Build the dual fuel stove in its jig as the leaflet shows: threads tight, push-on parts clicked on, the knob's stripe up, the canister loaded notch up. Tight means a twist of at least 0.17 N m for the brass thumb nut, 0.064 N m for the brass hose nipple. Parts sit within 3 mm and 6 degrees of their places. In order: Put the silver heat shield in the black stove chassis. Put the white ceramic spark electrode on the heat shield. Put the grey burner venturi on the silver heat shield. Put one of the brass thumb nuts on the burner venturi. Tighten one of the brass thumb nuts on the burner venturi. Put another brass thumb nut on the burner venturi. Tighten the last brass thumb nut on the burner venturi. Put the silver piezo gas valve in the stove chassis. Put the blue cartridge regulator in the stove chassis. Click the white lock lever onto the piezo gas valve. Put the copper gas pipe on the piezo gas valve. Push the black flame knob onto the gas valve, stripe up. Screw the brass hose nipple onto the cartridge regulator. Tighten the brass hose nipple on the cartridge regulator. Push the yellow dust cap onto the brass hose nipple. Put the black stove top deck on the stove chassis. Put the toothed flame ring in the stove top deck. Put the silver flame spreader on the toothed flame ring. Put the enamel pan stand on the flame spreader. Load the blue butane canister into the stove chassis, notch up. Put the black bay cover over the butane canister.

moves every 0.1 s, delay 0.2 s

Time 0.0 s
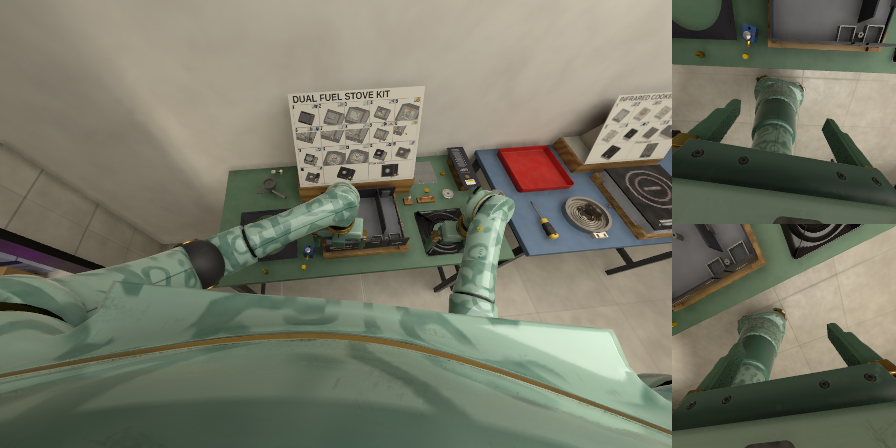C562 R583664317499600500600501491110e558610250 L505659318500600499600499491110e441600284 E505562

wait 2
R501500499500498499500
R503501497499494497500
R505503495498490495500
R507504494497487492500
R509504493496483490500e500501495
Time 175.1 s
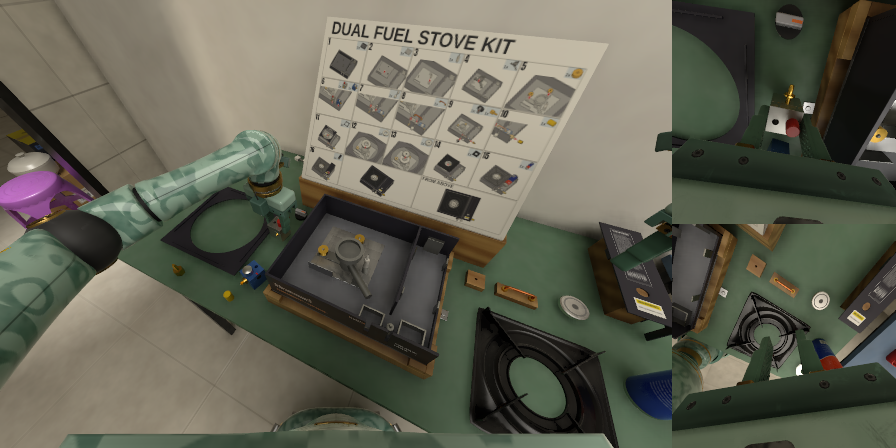C550 R608575296500600500594500535032e641534233 L466617347500600499586499448039e413566297 E500550

L505448494500510500500
L507453491500517500500
L511466487499525500500
L516478483499532500500
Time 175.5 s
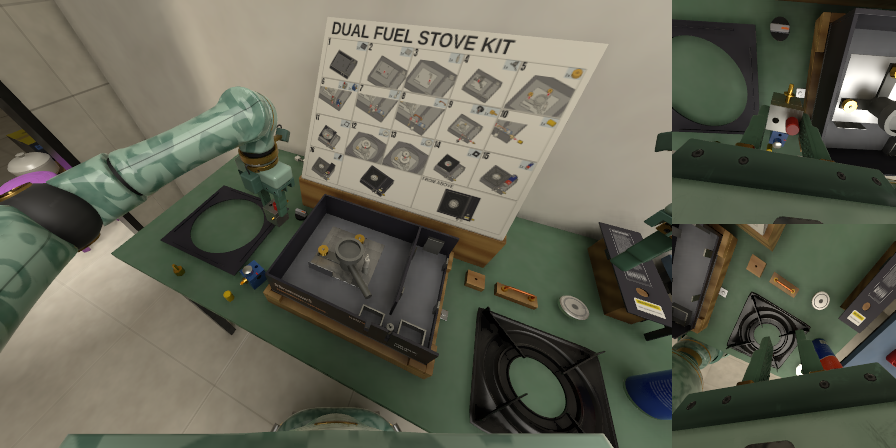C550 R608575296500600500594500535032e641534233 L467599345500600500580499440039e412556299 E500550

L520488479500535500500e508502503
L523494476500535500500e510507502
L524498473500535500500e510508502
L525499472500535500500e513507503
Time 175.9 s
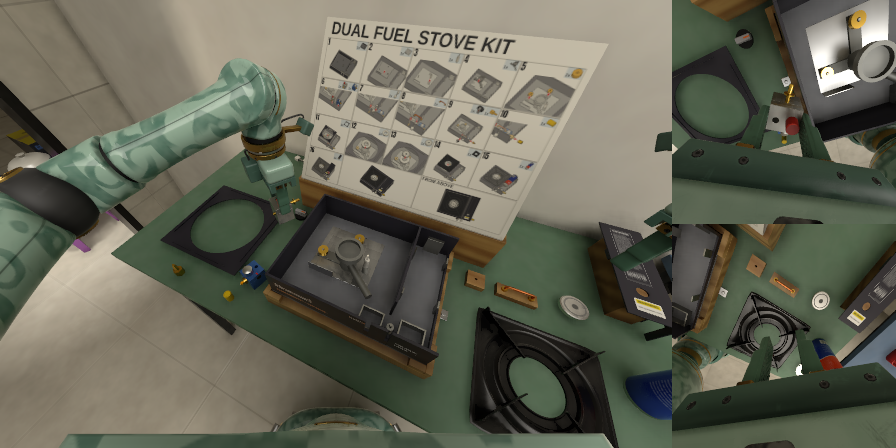C550 R608575296500600500594500535032e640534233 L474590338501600499546499411039e413551301 E500550

L525500472500534500500e514508503
L526500472499535500500e518507504
L525499472500534500500e517503504
L526499472500535500500e517499505
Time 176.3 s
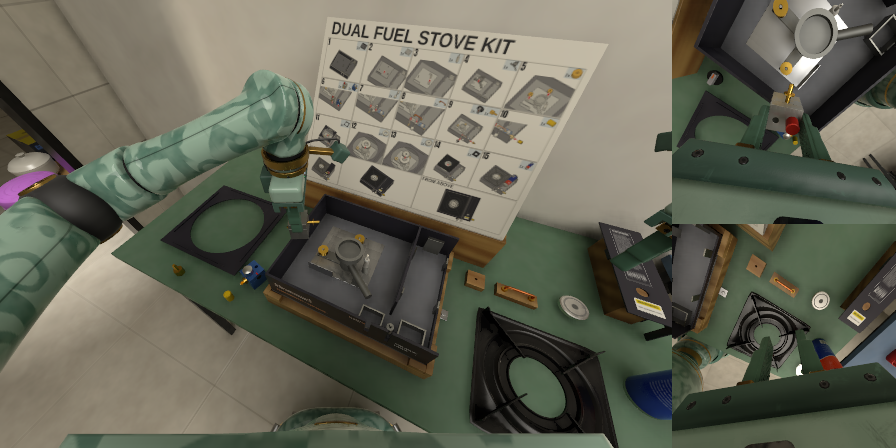C550 R608575296500600500594500535032e641534233 L486590325500600499490499400039e420556303 E500550

L525499472500535500500e519500504
L526500472500535500500e520498504
L526500472500535500500
L525499472500535500500e522499504
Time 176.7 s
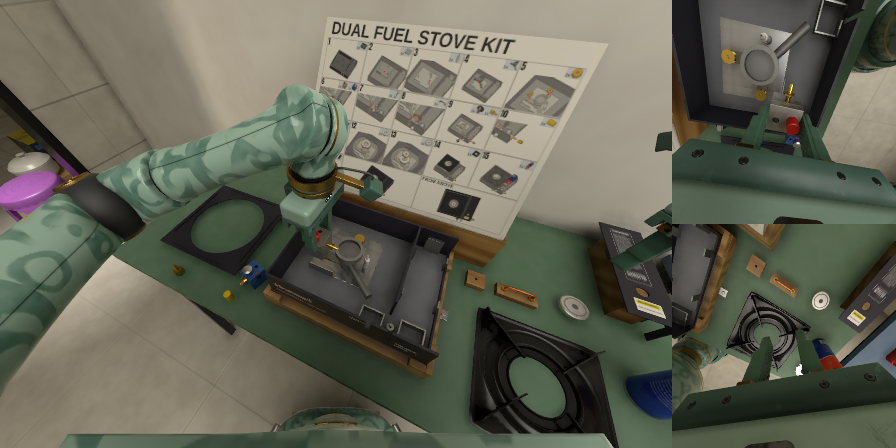C550 R608575296500600500594500535032e640534233 L495590315500600499448499415039e426556304 E500550

L525500472500534500500e523500503
L525500473500534500500e525502502
L525501473499535500500e525501501
L523503474499535500500e525504499
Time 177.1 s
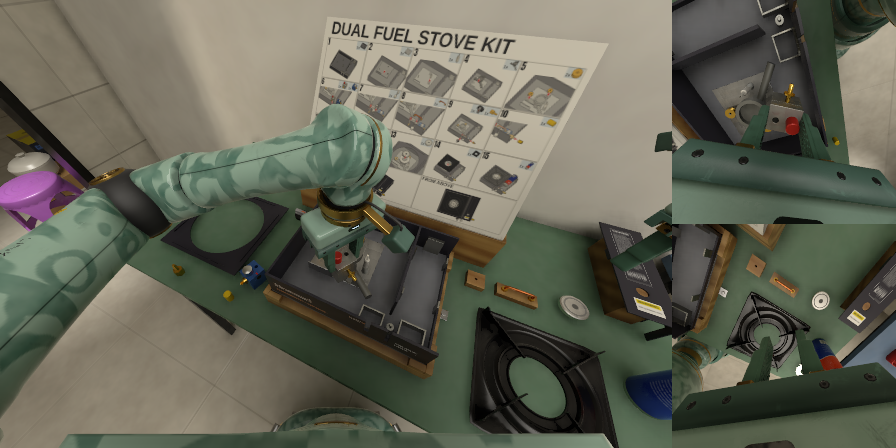C550 R608575296500600500594500535032e641534233 L507590302500600500410500457039e438555306 E500550

L520507478500534499500e521509497
L516514481500534499500e518515495
L512520486500533500500e513518493
L509523490500530500500e508521492
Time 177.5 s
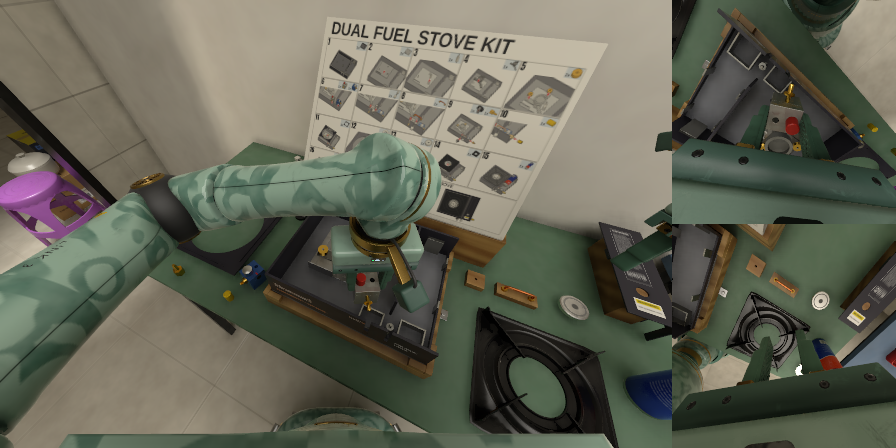C550 R608575296500600500594500535032e640534233 L515593293500600499400500500039e446557305 E500550

L505520494500523499500
L502514497500516499500
L501507499
hold
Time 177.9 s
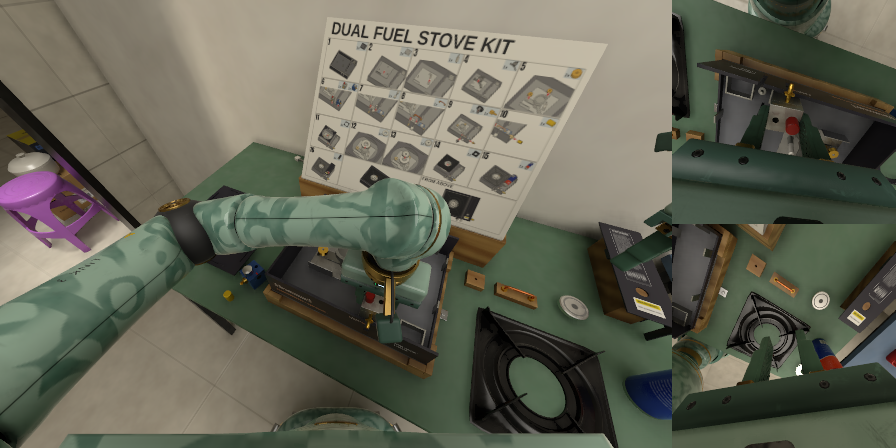C550 R608575296500600500594500535032e640534233 L519602289500600499409501541039e450567301 E500550

L500499499501500500500
hold
hold
L499499500500501500500
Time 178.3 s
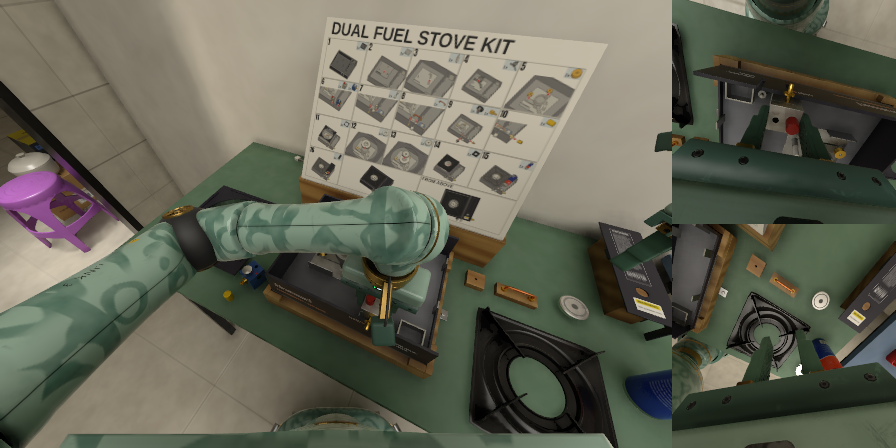C550 R608575296500600500594500535032e640534233 L519603289501600500409501542039e450568301 E500550

L499499500500502499500
L499501499
L500505499
L500512500
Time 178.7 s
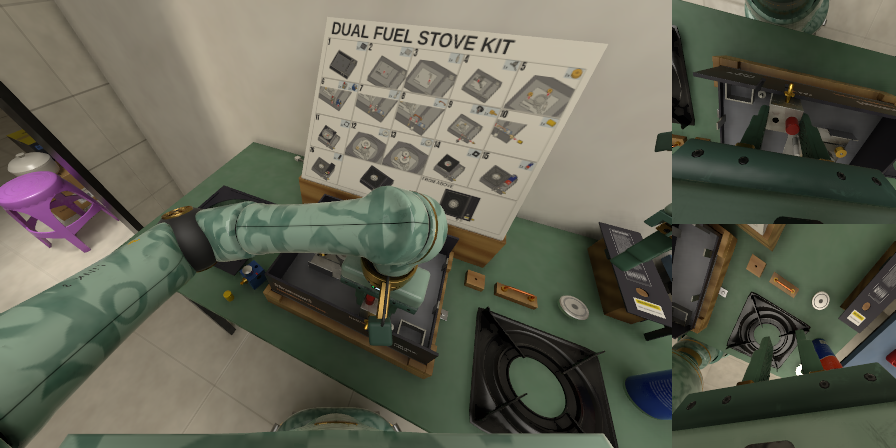C550 R608575296500600500594500535032e640534233 L519603289501600500410501544039e450568301 E500550

L500517500
L499519499
L499519499e497510495
L500516500
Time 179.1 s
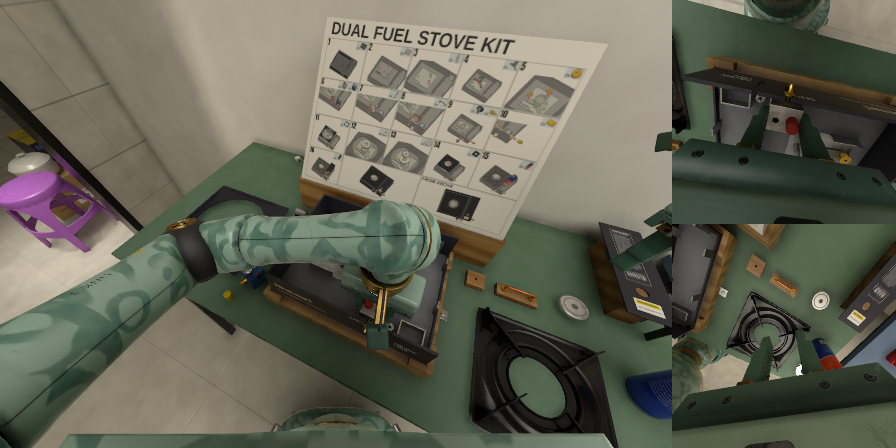C550 R608575296500600500594500535032e640534233 L519609289501600499410501544039e449575298 E500550

L500512500
L500507499
L500503499
hold
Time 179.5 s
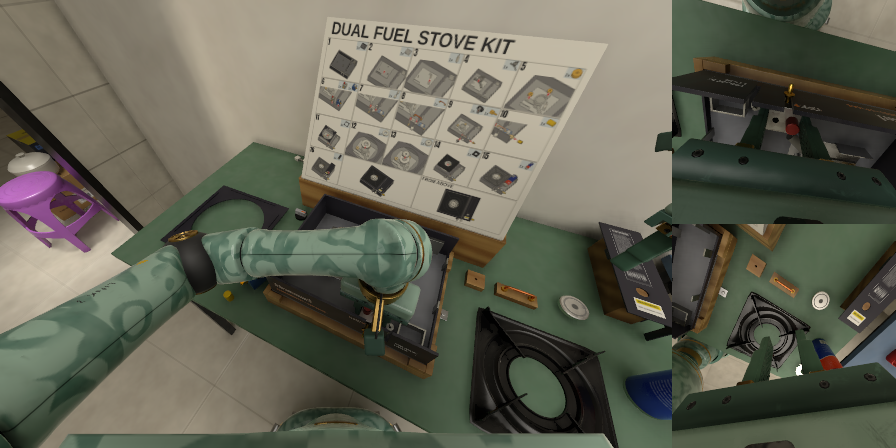C550 R608575296500600500594500535032e640534233 L519614289501600500410501544039e448577297 E500550

hold
L500501500500500500510
L500499500500500500507
L500494499
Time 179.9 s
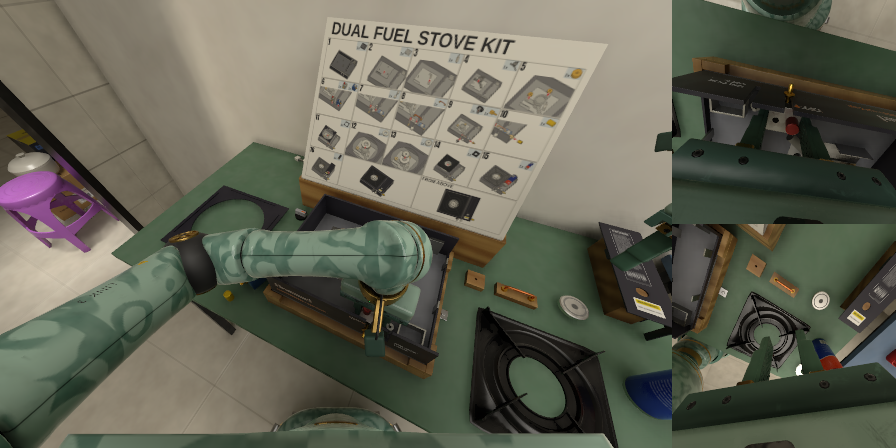C550 R608575296500600500594500535032e641534233 L519615289501600500410501544047e448577297 E500550

L500488499
L500481499
L500476500
L499478500
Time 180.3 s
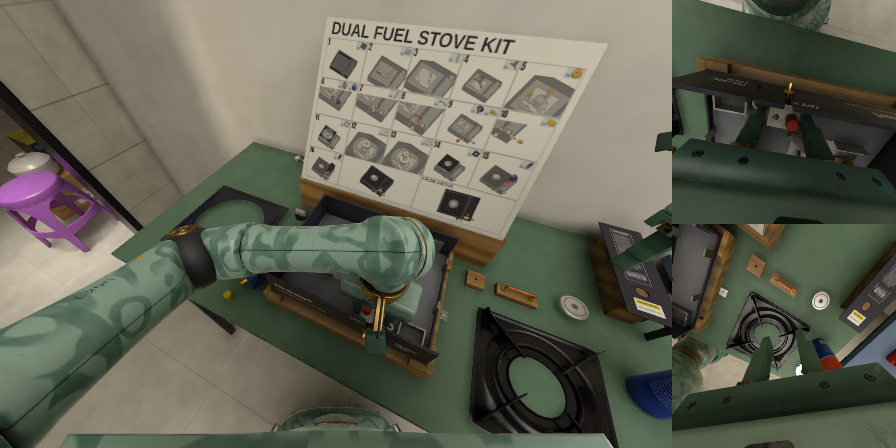C550 R608575296500600500594500535032e640534233 L519611289501600500410501544046e448575298 E500550

L499484499
L500491499
hold
hold
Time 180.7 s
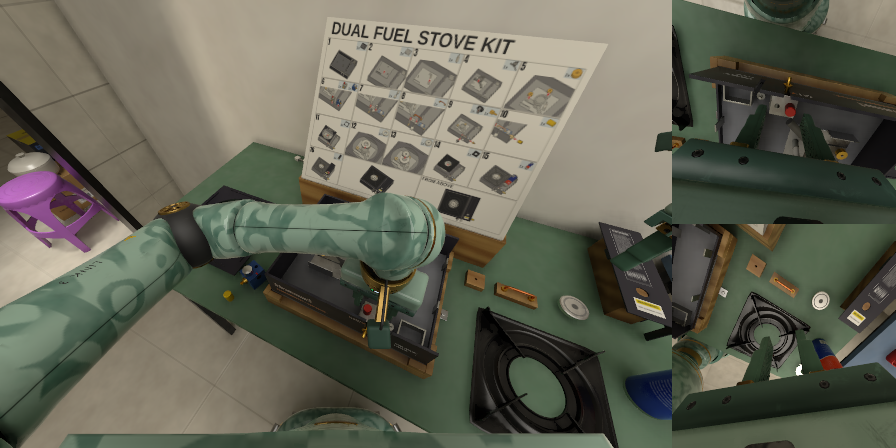C550 R608575296500600500594500535032e640534233 L519604289501600500410501544046e449567302 E500550

hold
L496499501500495500497
L492497503500489500500e491498502
L486495506500480500500
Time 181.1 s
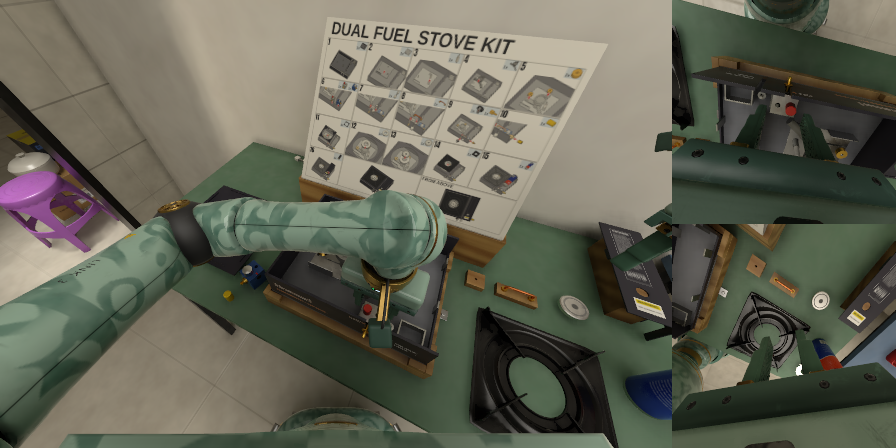C550 R608575296500600500594500535032e640534233 L519603289501600500410501543046e449566302 E500550

L481494508499473500500
L478493509499469500500
L476492510499466500500e473484505
L476492509500466500500e473485503
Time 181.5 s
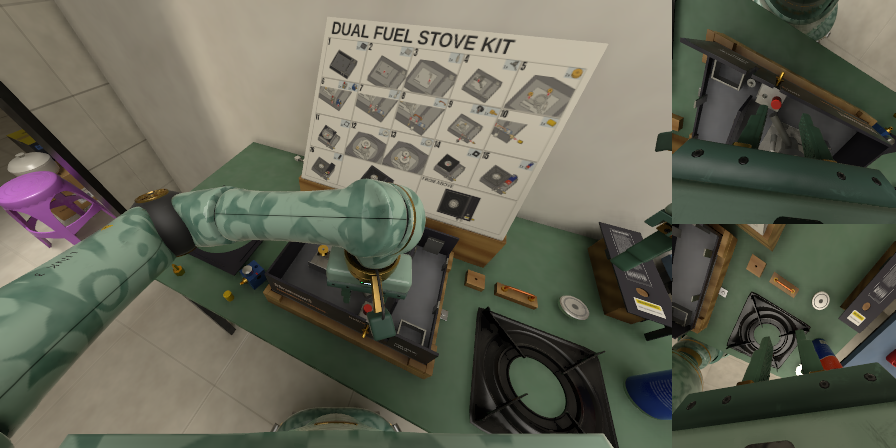C550 R608575296500600500594500535032e640534233 L512601292501600500401501513043e443563304 E500550

L475493510500465500500
L475494510499465500500
L476495509499466500500
L476496510499466500500
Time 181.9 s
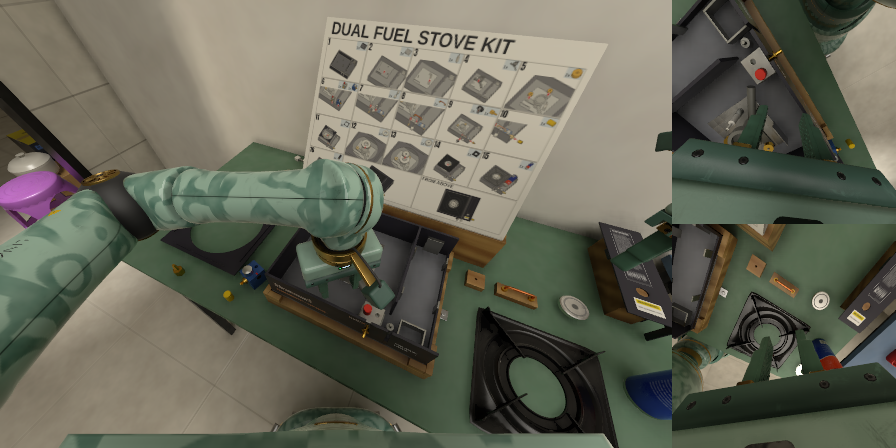C550 R608575296500600500594500535032e640534233 L502598296501600500407501463043e432556305 E500550

L476497510500466501500e475489496
L475498510500466501500
L475499510499466500500
L475500510499466500500
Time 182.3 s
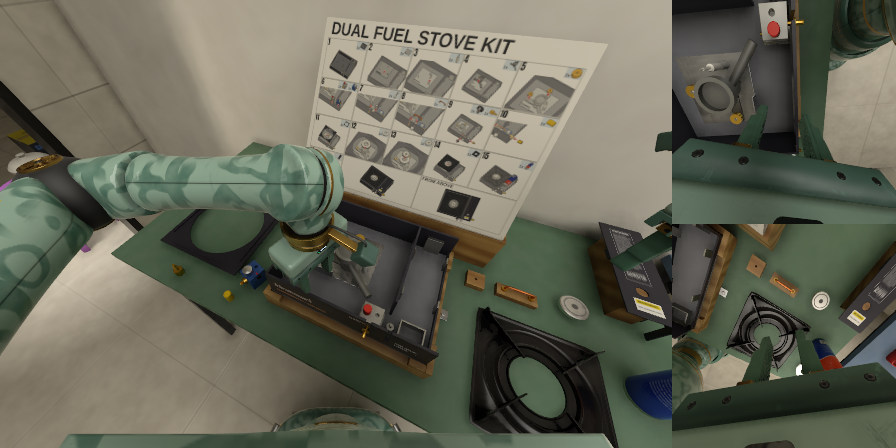C550 R608575296500600500594500535032e641534233 L492597300501600500437501423043e420550304 E500550

L475500510499465500500
L475499510500465500500
L475499510500466501500e478493490
L475499510499466501500
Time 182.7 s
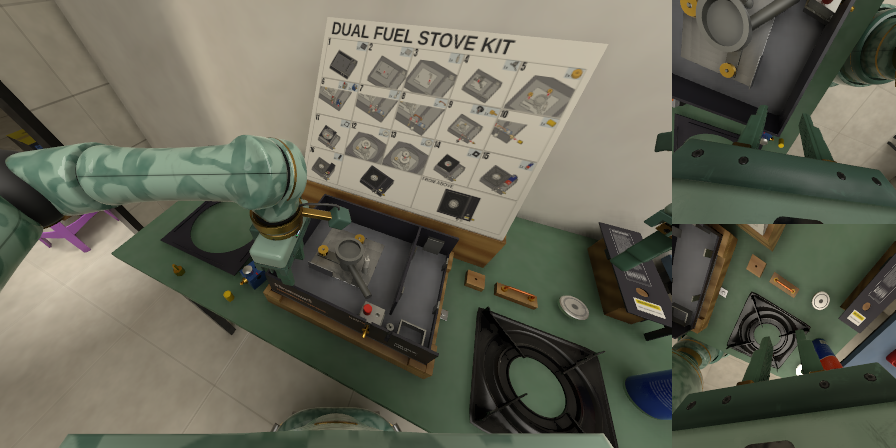C550 R608575296500600500594500535032e640534233 L482597305501600499483499401043e410545301 E500550

L475500510499466500500
L475500510500466500500
L475499510500466500500
L475499510500466500500
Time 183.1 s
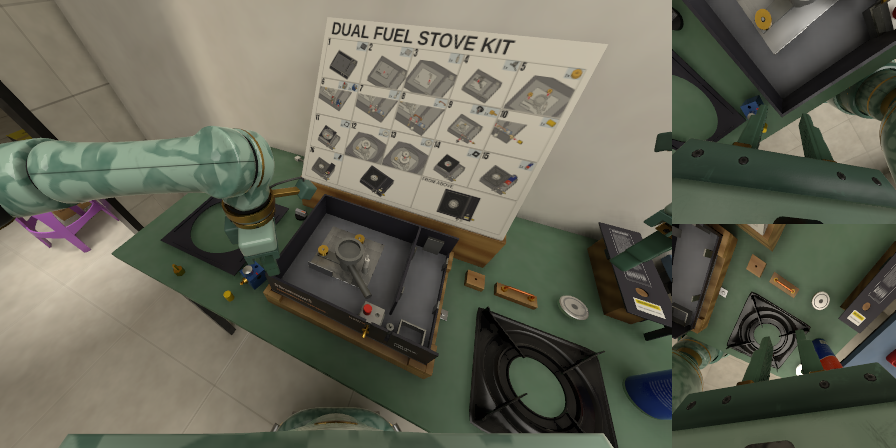C550 R608575296500600500594500535032e640534233 L471597309501600499533499405043e400542296 E500550

L475500510500465500500
L477501510500466501500
L479503509500466501500
L482508507500465500500
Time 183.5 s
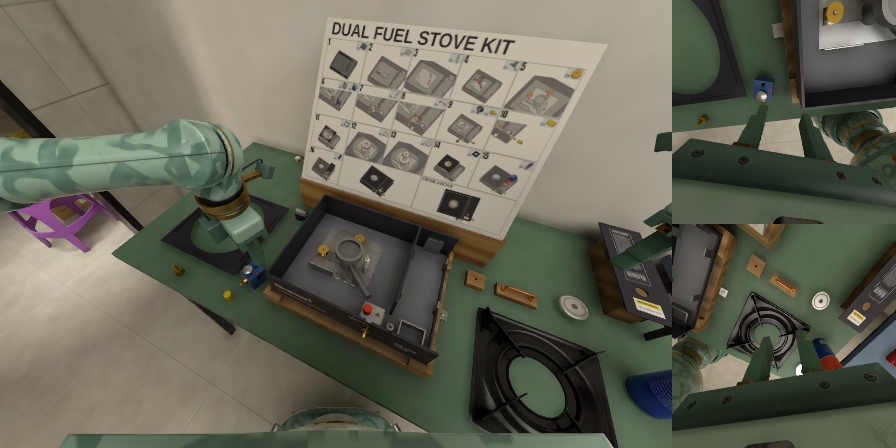C550 R608575296500600500594500535032e641534233 L461597314501600499574499433043e392539290 E500550

L485512506500465500500
L489517504500466500500
L493521503500466500500
L495523502500467500500
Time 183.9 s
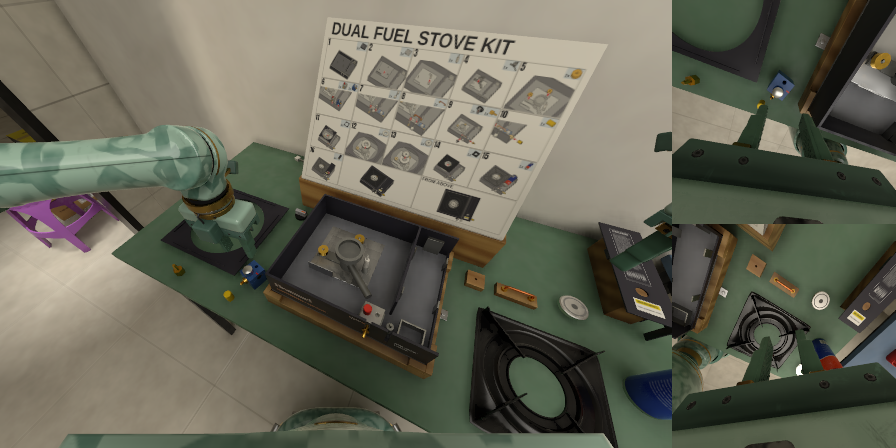C550 R608575296500600500594500535032e641534233 L453601317500600499598499478043e388538287 E500550

L497522501500470500500
L498517500500477500500
L499511500500485500500
L499505500500493500500
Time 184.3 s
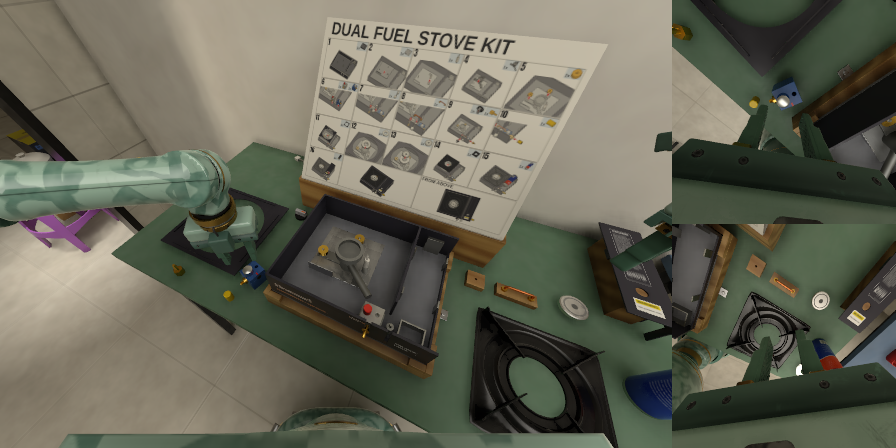C550 R608575296500600500594500535032e641534233 L451612318500600499596500527043e388541286 E500550

hold
hold
hold
L500504499
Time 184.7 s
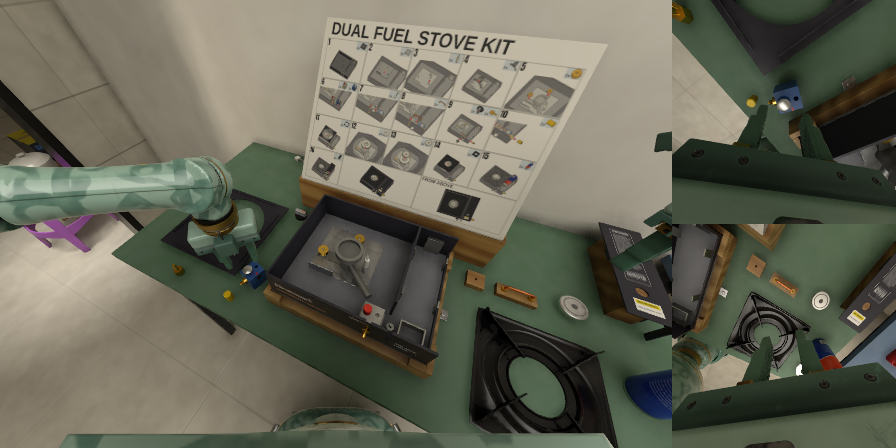C550 R608575296500600500594500535032e641534233 L451613318500600499594500533043e388542286 E500550

L500509499
L500514499501500500500
L500518500
L500520499
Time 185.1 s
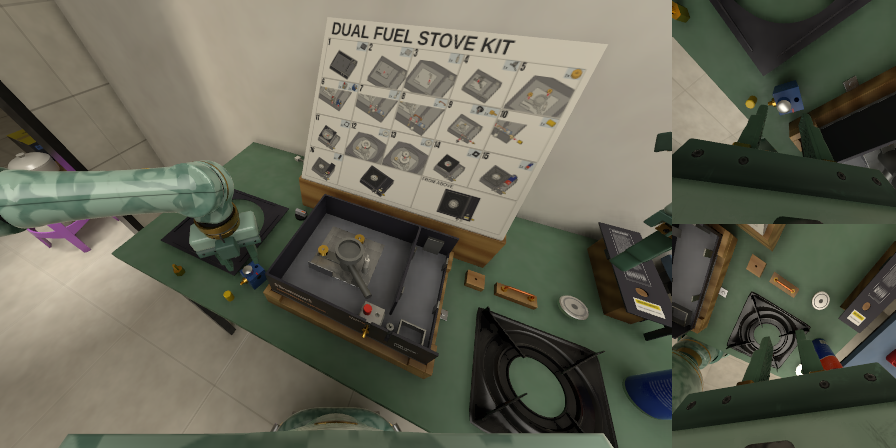C550 R608575296500600500594500535032e641534233 L451615318500600499594500533043e388543286 E500550

L500518499
L499512500
L499507500
hold
